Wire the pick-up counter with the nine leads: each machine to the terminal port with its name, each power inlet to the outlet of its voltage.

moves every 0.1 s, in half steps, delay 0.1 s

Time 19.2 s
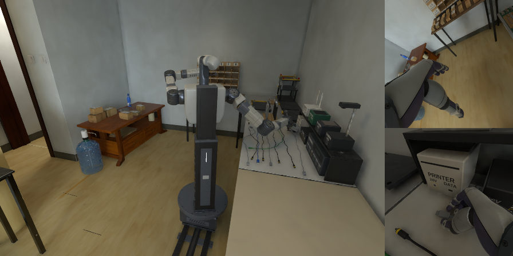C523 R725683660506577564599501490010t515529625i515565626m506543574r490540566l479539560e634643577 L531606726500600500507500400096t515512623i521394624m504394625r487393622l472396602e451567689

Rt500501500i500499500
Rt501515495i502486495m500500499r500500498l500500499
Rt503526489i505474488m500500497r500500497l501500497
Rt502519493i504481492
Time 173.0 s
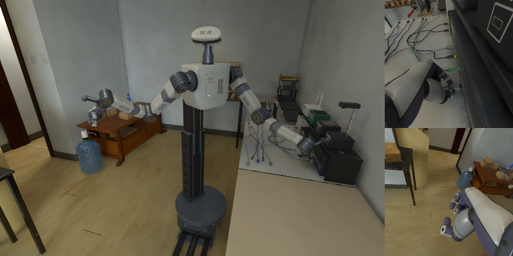C523 R350615518476594477431500572011t517528606i517566608m507543574r490540566l479539559e428612565 L690676519550587496493500400003t512465624i517439626m506455563r490457556l478458551e615613556

hold
L509502492500494500500
L511502485500490500500t505478492i501523491
L513500483
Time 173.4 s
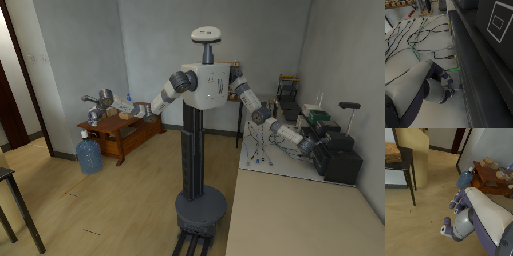C523 R350615518476594477431500572011t517528606i517566608m507543574r490540566l479539559e428612565 L691677518550587498496500400001t510463624i518439626m506455563r490457556l478458551e617608551

L512500489t510480493
L509500494t510482494i503522492
Lt509484495i503520493
Lt506485495i503518494
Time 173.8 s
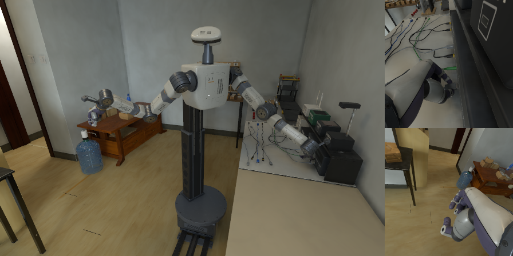C523 R350615518476594477431500572011t517528606i517566608m507543574r490540566l479539559e428612565 L692677517549587499498500400002t512464624i515438626m506455563r490457556l478458551e619603548

L506500499500500498500t505486495i503517494
L506500499t504486496i503516495
hold
Lt505481493i504521492
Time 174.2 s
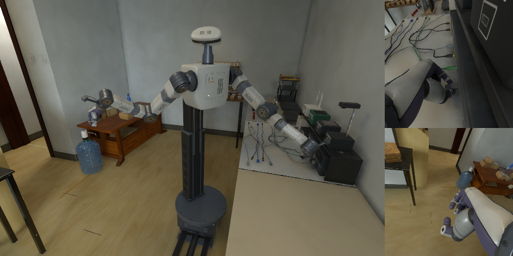C523 R350615518476594477431500572011t517528606i517566608m507543574r490540566l479539559e428612565 L692677516550587499498500400003t514465624i515438626m506455563r490457556l478458551e619602547

hold
L508498498t504483494i502520493
L510498500
L512498500t505482494i503521492
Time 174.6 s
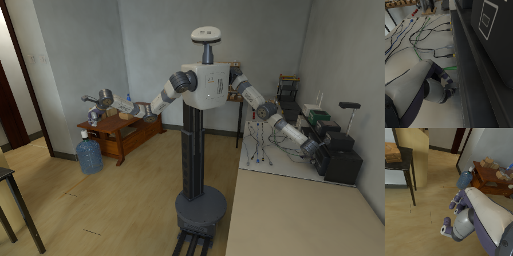C523 R350615518476594477431500572011t517528606i517566608m507543574r490540566l479539559e428612565 L692677517550587499498500400003t513464624i516438626m506455563r490457556l478458551e619601547

hold
Lt506483494
Li502520493
hold
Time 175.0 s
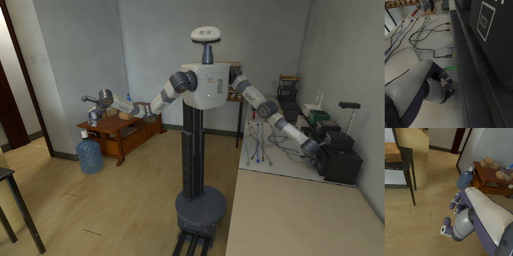C523 R350615518476594477431500572011t517528606i517566608m507543574r490540566l479539559e428612565 L693677517550587499498500400002t512464624i517438626m506455563r490457556l478458551e620600546

Lt507482494i503522492
hold
L510500500500504500500t507483494i504521492
L514500499500512500500i503520493
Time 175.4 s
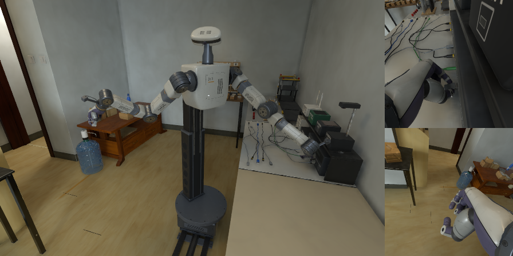C523 R350615518476594477431500572011t517528606i517566608m507543574r490540566l479539559e428612565 L693677517550587499498500400002t512464624i516438626m506455563r490457556l478458551e620600546

L516500501500522498500t507484495
L516498501500520498500t508483494i503522492
L513500502500512498500t507482494
hold
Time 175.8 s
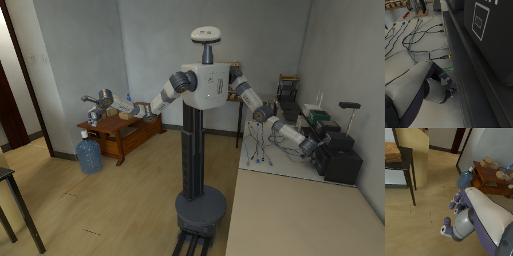C523 R350615518476594477431500572011t517528606i517566608m507543574r490540566l479539559e428612565 L694677517549587494488500401003t514464624i516438626m506455563r490457556l478458551e617610553

Lt505482494i503521492
hold
hold
L498500500
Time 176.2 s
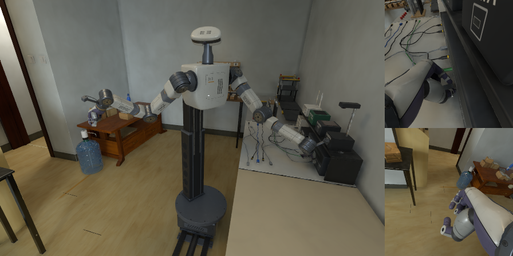C523 R350615518476594477431500572011t517528606i517566608m507543574r490540566l479539559e428612565 L694677517549587494486500401003t514464624i516438626m506455563r490457556l478458551e617611554

L487500505t504480493i503522491
L473498510500506500500i503523491
L464494515500512500500
L465484517500522502500t502478492i504523491
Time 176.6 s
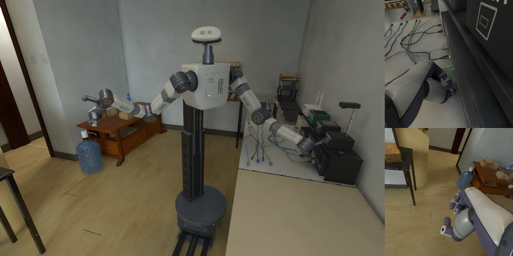C523 R350615518476594477431500572011t517528606i517566608m507543574r490540566l479539559e428612565 L692676517549587493485500401003t515465625i515439626m507455563r490457556l478458551e614616558

L469476519500530502500
L473478518500534502500
L477484519500536502500e488536582
L479490517500538502500e499526584
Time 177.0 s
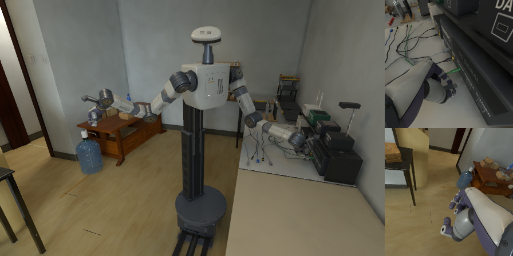C523 R350615518476594477431500572011t517528606i517566608m507543574r490540566l479539559e428612565 L684672521545587482464500407003t515465625i515439626m507455563r490457556l478458551e607629577

L477494517500538502500e500520582
L477498517500538502500e497516576
L477498517502536502500
L477498517502538502500
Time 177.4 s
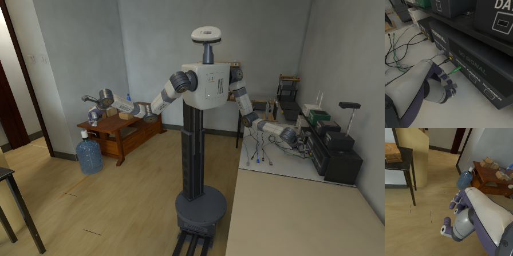C523 R350615518476594477431500572011t517528606i517566608m507543574r490540566l479539559e428611565 L680671524539588473443500418003t515465625i515439626m506455563r490457556l478458551e607632589

L477500517500538502500t501479492i504522491
L479506519500538502500
L479512517502536502500
L479518517502536502500t503478491i504524490
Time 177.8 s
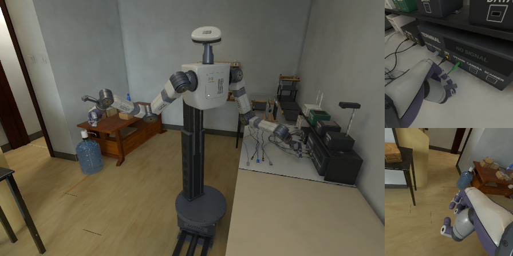C523 R350615518476594477431500572011t517528606i517566608m507543574r490540566l479539559e428611565 L675671527529589465423500436003t514465625i516439626m506455563r490457556l478458551e606633603

L478522515502534502500t503477491e508490560
L486528511500524500500t503476491i504525490e507492545
L493530506500514500500t504475490i505526489
L498530500
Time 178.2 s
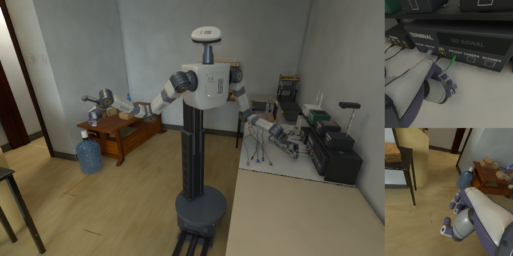C523 R350615518476594477431500572011t517528606i517566608m507543574r490540566l479539559e428612565 L671676530520590461411500455003t513465624i517439626m506455563r490457556l478458551e607631615

L498530500t506476491i502524490
L498526500i504524490
L500518500t506477492i504523491
Lt505479492i504522491
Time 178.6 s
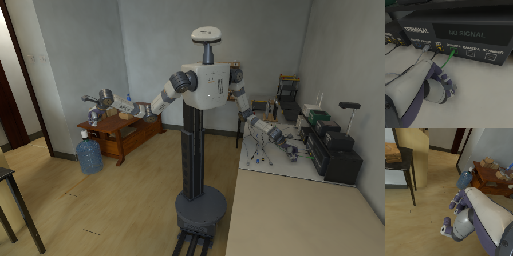C523 R350615518476594477431500572011t517528606i517566608m507543574r490540566l479539559e428612565 L670682530519590460410500457003t512465624i515440626m506455563r490457556l478458551e606632615

L500502500t505480493i504520492
Lt504481494i503519493
hold
hold
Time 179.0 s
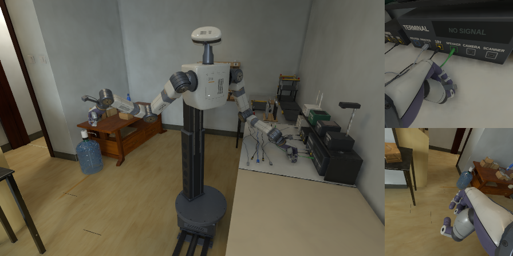C523 R350615518476594477431500572011t517528606i517566608m507543574r490540566l479539559e428612565 L670683530519590460410500457003t513466625i515440626m506455563r490457556l478458551e606632615

Li503518493
Lt502490497i501509497
Lt500500499i500501500
Lt500502500i500498500
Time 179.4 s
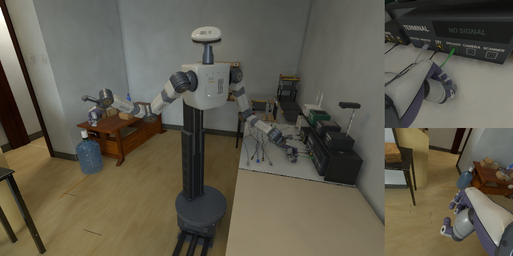C523 R350615518476594477431500572011t517528606i517566608m507543574r490540566l479539559e428612565 L670683530519590460410500457004t513466625i515439626m507455563r490457556l478458551e606632615

Lt500504500i499496500
Lt501507500i499493499m500500502r500501502l500501501
Lt502506500i500494499m500502506r500502504l500501503
Lt502503500i500498500m500501504r500501503l500501503
